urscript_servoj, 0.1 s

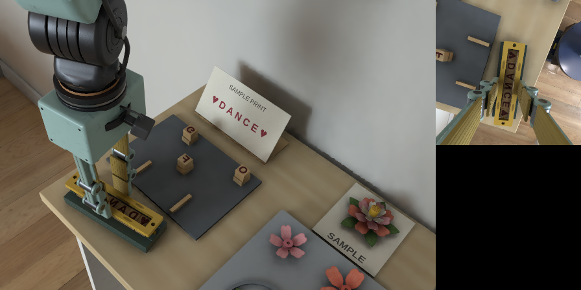R joints -29 37 124 0 20 107, 580 298 68, 0 0 -100, -98 -20 0, 41. Torso joints 159. Camera 343 -109 727, 51 41 -76, 68 -73 7
servoj([-0.4978, 0.6373, 2.1563, -0.0072, 0.3466, 1.8757])
rq_move(196)
set_torso([0.159])

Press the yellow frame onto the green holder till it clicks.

servoj([-0.4977, 0.6465, 2.1584, -0.0068, 0.3352, 1.8754])
rq_move(212)
